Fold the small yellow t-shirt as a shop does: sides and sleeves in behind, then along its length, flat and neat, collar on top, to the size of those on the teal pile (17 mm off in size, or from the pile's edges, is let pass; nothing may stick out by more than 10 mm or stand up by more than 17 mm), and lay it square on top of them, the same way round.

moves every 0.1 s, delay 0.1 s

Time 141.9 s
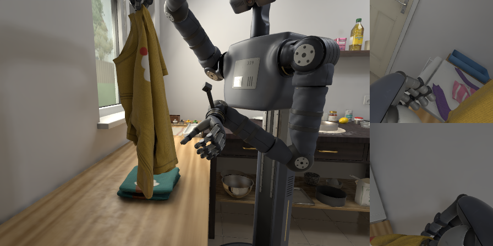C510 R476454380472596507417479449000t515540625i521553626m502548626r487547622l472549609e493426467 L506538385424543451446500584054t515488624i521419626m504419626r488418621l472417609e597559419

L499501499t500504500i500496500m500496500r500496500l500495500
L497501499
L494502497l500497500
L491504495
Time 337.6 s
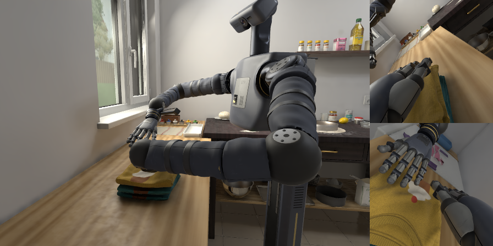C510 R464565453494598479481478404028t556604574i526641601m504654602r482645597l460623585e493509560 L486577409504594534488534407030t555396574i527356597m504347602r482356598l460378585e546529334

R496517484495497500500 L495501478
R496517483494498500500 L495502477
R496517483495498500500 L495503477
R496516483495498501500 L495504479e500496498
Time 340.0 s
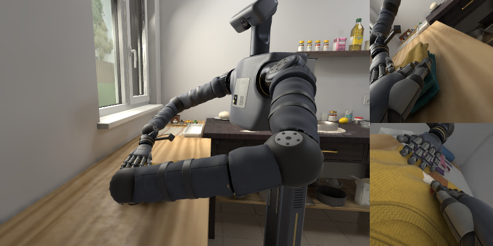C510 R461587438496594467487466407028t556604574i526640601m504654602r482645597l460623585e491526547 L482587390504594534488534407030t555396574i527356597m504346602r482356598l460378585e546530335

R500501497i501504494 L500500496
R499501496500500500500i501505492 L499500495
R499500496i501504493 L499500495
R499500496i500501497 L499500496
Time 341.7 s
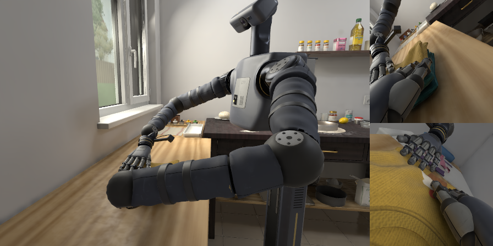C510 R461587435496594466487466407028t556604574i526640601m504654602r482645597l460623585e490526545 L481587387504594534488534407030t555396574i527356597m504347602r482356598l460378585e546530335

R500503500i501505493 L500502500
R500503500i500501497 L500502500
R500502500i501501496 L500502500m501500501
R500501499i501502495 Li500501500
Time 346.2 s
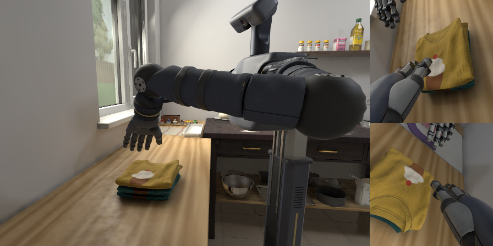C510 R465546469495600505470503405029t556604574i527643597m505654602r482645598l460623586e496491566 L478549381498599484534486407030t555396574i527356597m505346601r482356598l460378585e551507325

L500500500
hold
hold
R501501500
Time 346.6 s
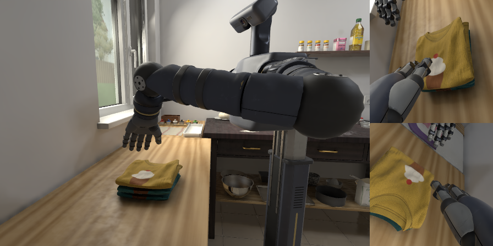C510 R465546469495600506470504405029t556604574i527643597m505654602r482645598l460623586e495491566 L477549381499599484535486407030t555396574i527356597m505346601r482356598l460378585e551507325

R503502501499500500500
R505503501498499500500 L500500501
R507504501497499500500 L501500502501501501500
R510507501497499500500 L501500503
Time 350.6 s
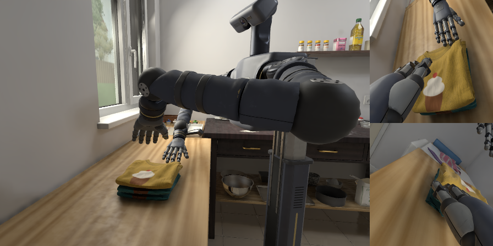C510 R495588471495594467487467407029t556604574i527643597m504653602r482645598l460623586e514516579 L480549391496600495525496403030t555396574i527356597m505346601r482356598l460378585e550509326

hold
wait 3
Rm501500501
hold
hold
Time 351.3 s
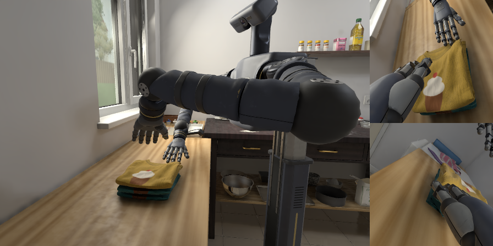C510 R495588471495594467487467407030t556604574i527643597m504654602r482645598l460623586e514516579 L480549391496600495525496403030t555396574i527356597m505346601r482356598l460378585e550509326

Rm501501499
Rm501501498
R501500499
Rm500501498
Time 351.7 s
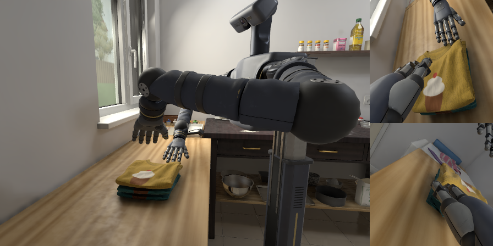C510 R495588471495594467487466407029t556604574i527643597m505653603r482645598l460623586e514517579 L480549391496600495525496403030t555396574i527356597m505346601r482356598l460378585e550509326

R502501499m500502497
R503502499500499500500m500502497
R503502498
R502501498500500500500m501502496
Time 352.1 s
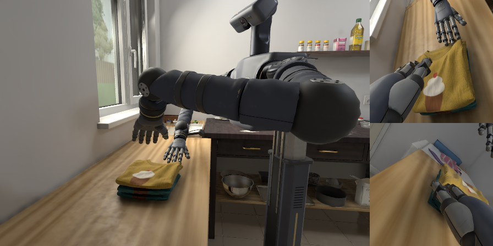C510 R496588470496594466487466407029t556604574i527643597m503653603r482645598l460623586e514517579 L480549391496600495525496403030t555396574i527356597m505346601r482356598l460378585e550509326

R502502499m502502496
Rm502502496
R501502500m502503494
R500502499m502504493
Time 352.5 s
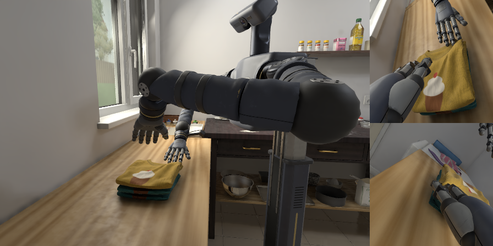C510 R497589470496594466487466407030t556604574i527643597m504654601r482645598l460623586e515518579 L480549391496600495525496403030t555396574i527356597m505346601r482356598l460378585e550509326

R500502499m502505491
Rm502505491
Rm501504491
Rm501504491
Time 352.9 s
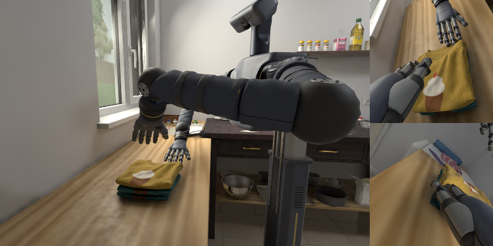C510 R497590470496594466487466407032t556604574i527643597m505659595r482645598l460623586e514519579 L480549391496600495525496403030t555396574i527356597m505346601r482356598l460378585e550509326

Rm500500499
Rm499495508
Rm499493511
hold
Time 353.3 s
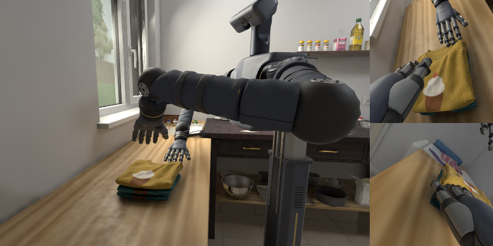C510 R497590470496594466487466407031t556604574i527643597m505656598r482645598l460623586e514519579 L480549391496600495525496403030t555396574i527356597m505346601r482356598l460378585e550509326

hold
Rm500497504
hold
R499500501
R497501501m500497504
R497501501m499497504
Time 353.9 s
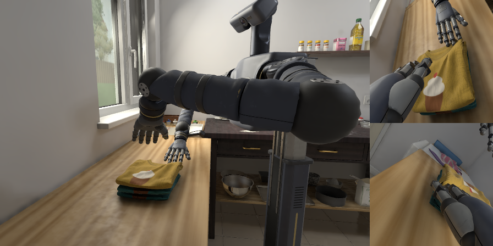C510 R496589470496594466487466407030t556604574i527643597m505655601r482645598l460623586e514518579 L480549391496600495525496403030t555396574i527356597m505346601r482356598l460378585e550509326

R498499500m499496504
R498497500m498496504
R498493500
R499487500
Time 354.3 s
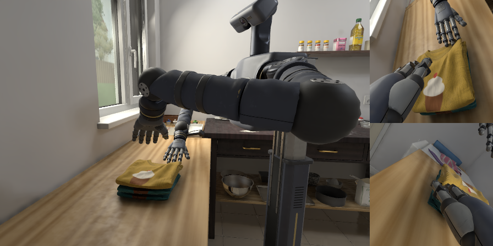C510 R496588470496594466487466407028t556604574i527643597m504652603r482645598l460623586e514517579 L480549391496600495525496403030t555396574i527356597m505346601r482356598l460378585e550509326

R499487500m499499501
R500492500m500502498
R500495499 L500500500501501500500
R500493499m501502498 L500501500502502500500
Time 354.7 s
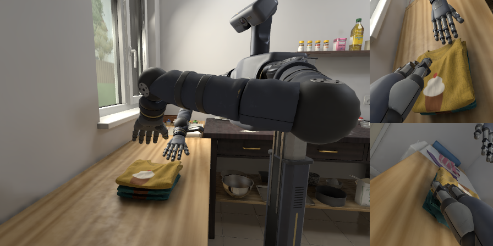C510 R495584470496594466487466407029t556604574i527643597m504653603r482645598l460623586e514515580 L480549391496600496524497403030t555396574i527356597m505346601r482356598l460378585e550509326

R499492499 L500503500503502500500
R497490498 L501505499503503501500
R495491496 L501506499504504501500
R493492494 L501507499505505501500
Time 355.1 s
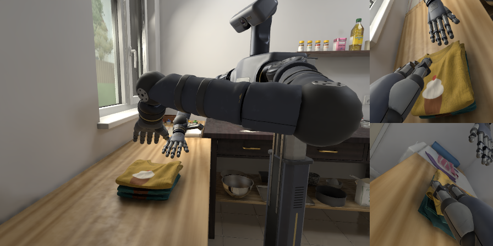C510 R494580469496594466487466407029t556604574i527643597m505653602r482645598l460623586e513514580 L480550391495600501520502402030t555396574i527356597m505346601r482356598l460378585e551510326

R490494491 L501509499505505500500
R486495487 L501511499505505500500
R482496484 L500512499505505500500
R479497481 L500513499505505500500
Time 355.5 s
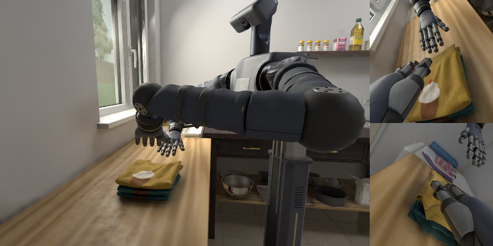C510 R488578464496594467487466407029t556604574i527643597m505653602r482645598l460623586e508515576 L481555391495599509513509401030t555396574i527356597m505346601r482356598l460378585e552513326

R477498479 L501514499505505500500
R477498479 L501514499505505500500
R478498480 L501514499505505500500
R480499481e482498480 L501515499505506499500
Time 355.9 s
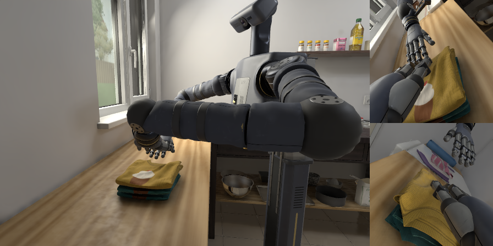C510 R479577455496594467487466407029t556604574i527643597m505653602r482645598l460623586e500516567 L481561390496599517505517402030t555396574i527356597m505346601r482356598l460378585e552516327

R480501482 L501516499505506499500
R480501482 L501517499505505499500
R480502481 L500518499506505499500
R480503481 L500520499506506499500
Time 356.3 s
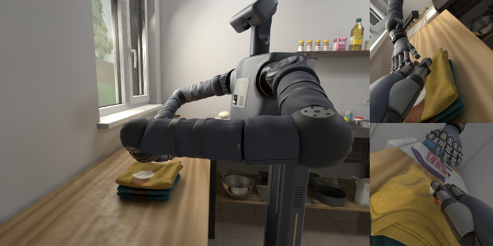C510 R470578447496594467487466407029t556604574i527643597m505653602r482645598l460623586e493516558 L481568390500597525497525403030t555396574i527356597m505346601r482356598l460378585e551521329

R482504483 L501522499506506499500e492511507
R484505485 L501524499506506499500e492512508
R488506488 L500523499504505499500e492511508
R493506491 L500521499502503499500
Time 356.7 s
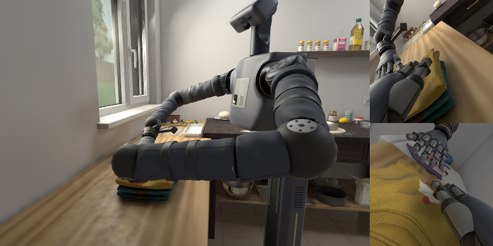C510 R463580440496594467487466407029t556604574i527643597m505653602r482645598l460623586e489519551 L482578390504594533489533406030t555396574i527356597m505346601r482356598l460378585e548526332

R496507495 L500516500
R497509497 L501512500500501500500
R499509498 L501509500
R500508499 L500506500
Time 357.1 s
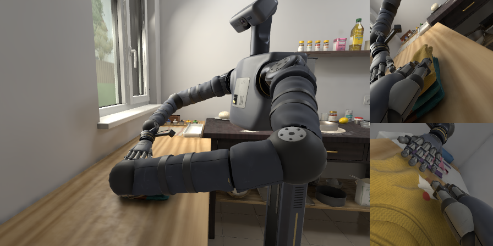C510 R462583438496594467487466407029t556604574i527643597m505653602r482645598l460623586e489521548 L482584390505594534488534407030t555396574i527356597m505346601r482356598l460378585e546529334

R500506499 L500504500
R500504500
R500502500
L500500500
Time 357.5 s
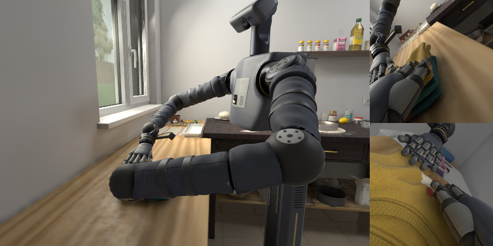C510 R462585438496594466487466407029t556604574i527643597m505653602r482645598l460623586e490523548 L482585390505594534488534407030t555396574i527356597m505346601r482356598l460378585e546529334

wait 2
R500502500 L500503500
R500505500 L500506500
R500506500 L500506500
R500505500 L500505500
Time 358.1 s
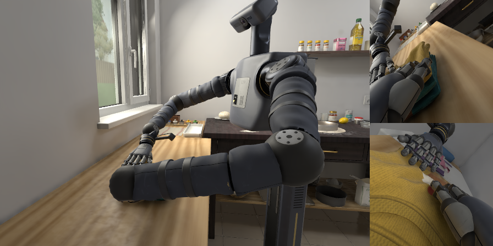C510 R462587438496594467487466407029t556604574i527643597m505653602r482645598l460623586e490524547 L482587390504594534488534407030t555396574i527356597m505346601r482356598l460378585e546530335

R500504500 L500504500
hold
R501502499r501500500 L500501498m500501501
R501501498 L500501497
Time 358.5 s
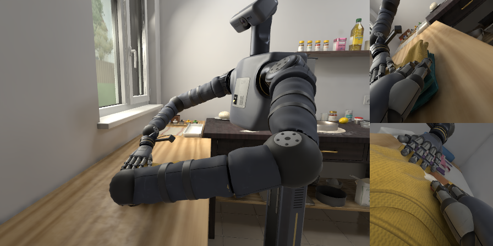C510 R461588438496594466487466407029t556604574i527643597m505654602r482645597l460623586e490525547 L482588390504594534488534407030t555396574i527356597m505346601r482355598l460378585e546530335

R500501496 L500501496m499501502
R500500495 L499500496
R501501495 L499500495i499501501m499502503
R501501496r500499501 L499500496m500502502
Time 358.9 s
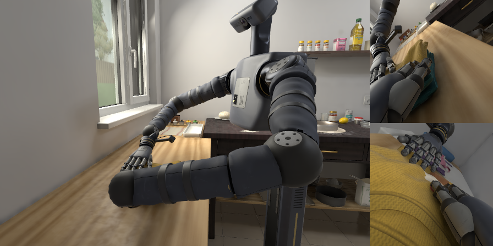C510 R462588436496594466487466407029t556604574i527643597m504654601r483645597l460623586e490525546 L482588388505594534488534407030t555396574i527356596m504345601r482355598l460378585e546530335

R500500496e497496497 L500501496m500502502
R500500497m500499501e497496497 Lm500502502
Re498498498 L500500498
Lm500502502
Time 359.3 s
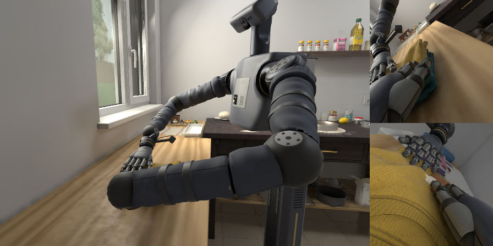C510 R462588435496594466487466407029t556604574i527643597m504654602r482645597l460623586e489524545 L481588387504594534488534407030t555396574i526356597m504346601r482355598l460378585e546530335

Rr500499501 Li501501501
Lm500502502
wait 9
Li501500500
hold
Rm500499501
Li500500501
R499501498 L499501499
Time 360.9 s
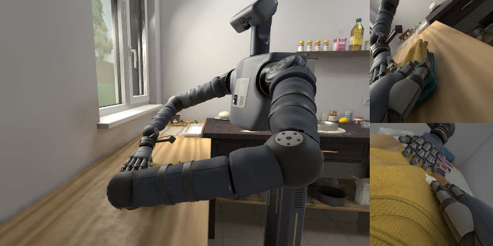C510 R462588435496594466487466407029t556604574i527643597m504653602r482645597l460623586e489524545 L481588387504594534488534407030t555396574i527356596m504347602r482355598l460378585e546530335

R499501497 L499501498
R500501497r501500501 L499501497i500499499m499502502
R500501497 L500500496
R499500497 L500500497i499499498
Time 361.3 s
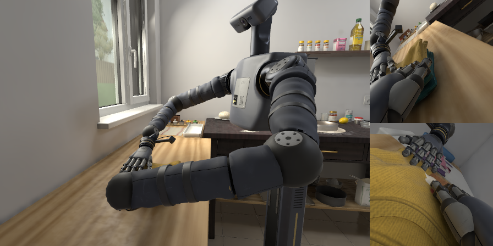C510 R462588434496594466487466407029t556604574i527643597m504653602r483646597l460623586e488524544 L481588386504594534488534407030t555396574i527355596m504347602r482355598l460378585e546530335

R499500497r500500499 L499501497
Rr499501498 L499501498
Lm500502502
R500501499r499501498
Li501499497
Rm500500501 Li501499497
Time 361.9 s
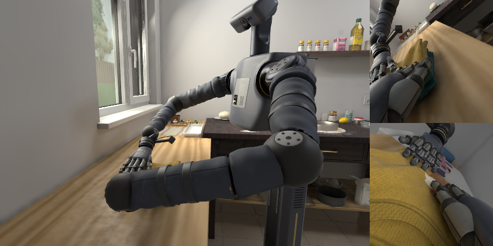C510 R462588433495594466487466407029t556604574i527643597m504653602r482644599l460623586e488524543 L481588385504594534488534407029t555396574i526356597m504347602r482355598l460378585e546530335

Rr500502496 Li501499496
Rr500502495 Li501498495
Rm500501499 Li501497494m501501502
Rm500501498r499503494 Li499500500
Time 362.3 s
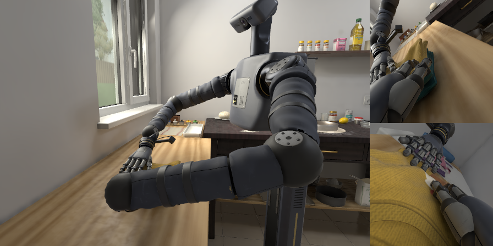C510 R462588433496594466487466407030t556604574i527643597m504654602r482646596l460623586e488524543 L481588385504594534488534407031t555396574i527354592m504346601r482355598l460378585e546530335

Rr499501497 L500499500i500500502
R499498500r500500501 L500498500i499502504
R500497500r501498505 L500497500i500502504m500502502
R500496500 L500496500
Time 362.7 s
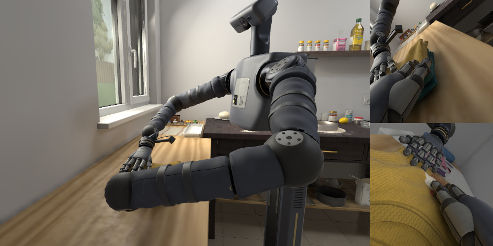C510 R462587433496594466487466407029t556604574i527643597m504653603r482647594l460623586e488524543 L481587385504594534488534407030t555396574i527355595m505347603r482355598l460378585e546530335

R500495500m500501497r500498503 L500495500
R499493500m500502497r500499501 L500493500
R500491500r500499500 L500491500m500499499
R500489500 L500489500
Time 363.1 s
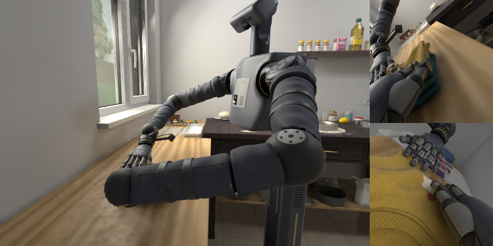C510 R462584433496594466487466407028t556604574i527643597m504652605r482645597l460623586e487522544 L481584385504594533488534407029t555396574i527356597m505348603r482355598l460378585e547529334

R500489500m500502497 L501489500e501492496
R500488500 L501488500
R500487500e497489502 L500487500m500500499
R500486502e497487503 L500487501500499500500
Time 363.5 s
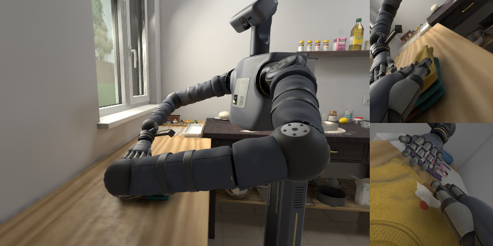C510 R462579433496594466487466407028t556604574i527643597m504651606r482645597l460623586e486518544 L481579385504594533488534407029t555396574i527356597m505347603r482355598l460378585e547526332

R500486504501500500500e498487504 L500487501499498500500
R501485507502501500500e499487506 L500485501498498500500
R502484508503502500500 L500485502497497501500
R501484511504502500500 L500485503497496501500
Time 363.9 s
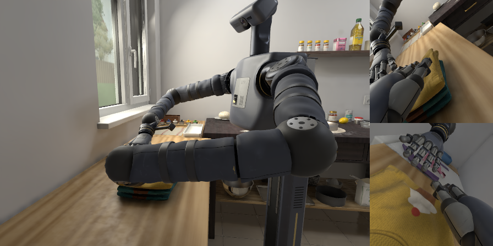C510 R462573436495595469486469406028t556604574i527643597m504651606r482645597l460623586e486512547 L481573385503595531491531405029t555396574i527356597m505347602r482355598l460378585e549523331

R501484514505502500500 L500484503496496501500
R502483516505502500500 L500484503495495501500
R502482518506503500500 L500483504494494501500
R502482520506503500500 L500483505494494501500
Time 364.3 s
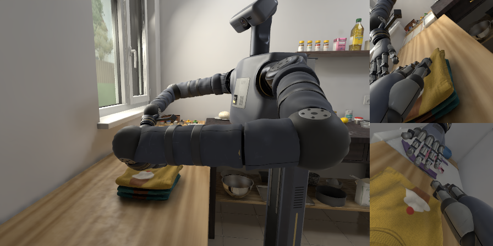C510 R462566443494597477482476405028t556604574i527643597m504651606r482645597l460623586e487506552 L481566387499597524498524403029t555396574i527356597m505347602r482355598l460378585e551519328

R502481522507503500500 L500482504494493501500
R502480524508503499500 L500482504493492501500
R502480525508504499500 L500482505492492500500
R503481526509504500500e507478513 L499482506492492500500
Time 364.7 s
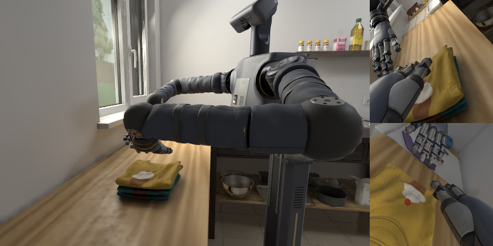C510 R463557453494599488477487404028t556604574i527643597m504651606r482645597l460623586e490498559 L481559388496599513509513401029t555396574i527356597m505347602r482355598l460378585e553515326

R502481526509504500500 L499482506492492500500
R502482524508503499500 L500484505492492500500
R502485521507503499500 L500486504493493500500
R501487517506503499500 L499488503494495500500
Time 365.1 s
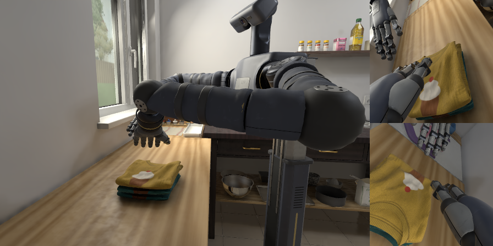C510 R464550464494600500472498404028t556604574i527643597m504651606r482645597l460623586e494491564 L480552390495600501520502402029t555396574i527356597m505347602r482355598l460378585e552511326

R501490513505502499500 L499491503496496500500
R501493510 L499494502497497500500
R501495506502501500500 L500496501498498499500
R500497503 L500497501
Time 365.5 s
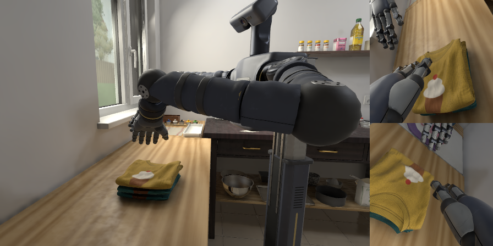C510 R465547469495600505470503405028t556604574i527643597m504651606r482645597l460623586e496489566 L480549390496600495525497403029t555396574i527356597m505347602r482355598l460378585e550510326

R500499501501500500500
L500500500
hold
hold
B495500500
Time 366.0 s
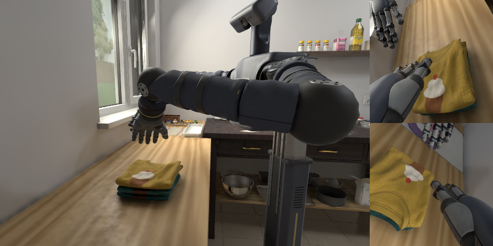C510 R465546469495600506470504405028t556604574i527643597m504651606r482645597l460623586e495488566 L480549391496600495525496403029t555396574i527356597m505347602r482355598l460378585e550509326

B483500500
B467500500
B454500500
B447500500
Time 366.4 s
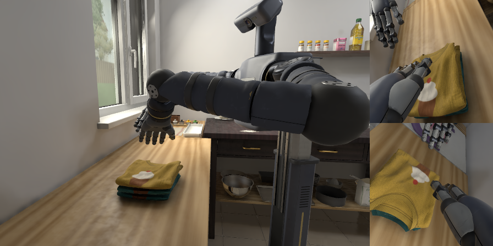C510 R476547471495600506470504405028t556604574i527643597m504651606r482645597l460623586e508488568 L491549392497600496525496403029t555396574i527356597m505347602r482355598l460378585e562509328

B446500500
B451500500
B461500500
B476500500
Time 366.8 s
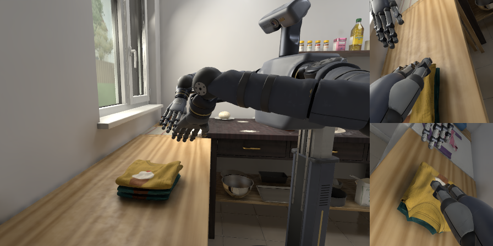C510 R499546475494600506470504405028t556604574i527643597m504651606r482645597l460623586e528488571 L514548396496600495525497403029t555396574i527356597m505347602r482355598l460378585e583509331

hold
hold
hold
hold
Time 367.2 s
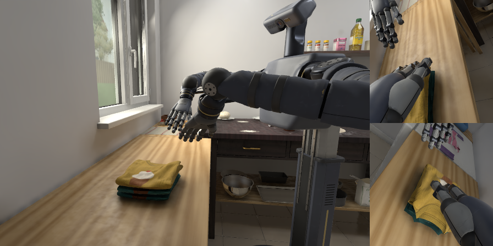C510 R499547475495600506470504405028t556604574i527643597m504651606r482645597l460623586e531488571 L514549396496600495525496403029t555396574i527356597m505347602r482355598l460378585e585509331

hold
hold
hold
hold
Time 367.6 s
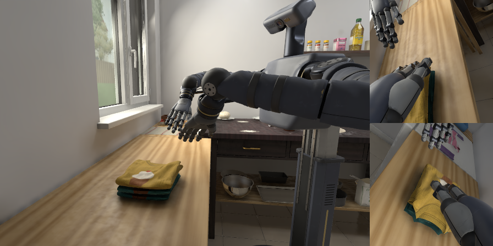C510 R500546475494600506470504405028t556604574i527643597m504651606r482645597l460623586e531488571 L515548396496600495525496403029t555396574i527356597m505347602r482355598l460378585e585509331

hold
hold
R500500500 L501500501500499500500
R499501500499500500500 L501501503500498500500
